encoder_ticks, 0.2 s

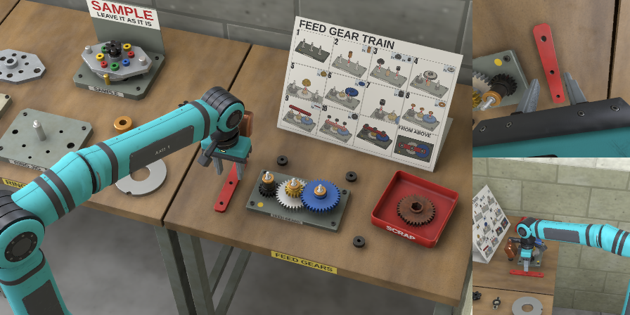R joints 26 -3 108 0 75 -27, 558 -244 55, 0 -1 -100, -1 100 -1, 44. Camera -524 -809 1565, 57 29 -77, 36 -93 -8
2345,2008,3279,2045,2902,1744,44

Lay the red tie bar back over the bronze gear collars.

2345,2010,3290,2048,2890,1743,44
